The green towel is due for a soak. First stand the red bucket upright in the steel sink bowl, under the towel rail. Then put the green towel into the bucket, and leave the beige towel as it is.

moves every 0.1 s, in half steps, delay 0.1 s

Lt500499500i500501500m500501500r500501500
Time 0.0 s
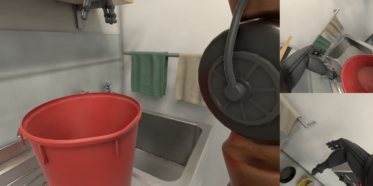C518 R619493375500600500554500584081t513490603i518589604m503590605r489590602e631439280 L475488364500600500448500415081t513510603i518411604m503411605r489410602e514431294

L495506509504490500500t500489501i500512501m500512500r500512500
L489518524508476501500i500514501
L484524532510468502500t500486501i500513501m500512500r500512500
L483524534513464500500t500497500i500499500m500500499r500506500
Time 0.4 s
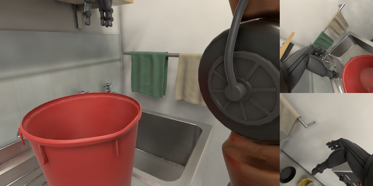C518 R619493375500600500554500584081t513490603i518589604m503590605r489590602e631439280 L472491369499600505461504408063t513499605i518425606m503422605r489422602e514431294

L485526535513464500500t500487500i500506500m500504500r500506500
L485526533513464500500t500496500i500503500m500505500r500505500
L486524531513466500500i500503500m500505501
L487524529512466502500t500497500i500501500m500501500
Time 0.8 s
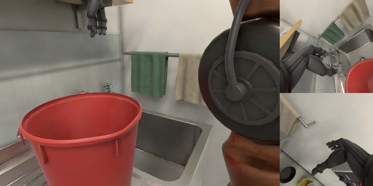C518 R619493375500600500554500584081t513490603i518589604m503590605r489590602e631439280 L469497377497599513487513402052t513492605i518428606m503427605r490428602e514431294

L489524530512464502500t501481497i500509499m500504499
L489524530512464502500t500501500i500499500m500501500
L489526528510464502500i500499500m500502500
L492526527510464502500
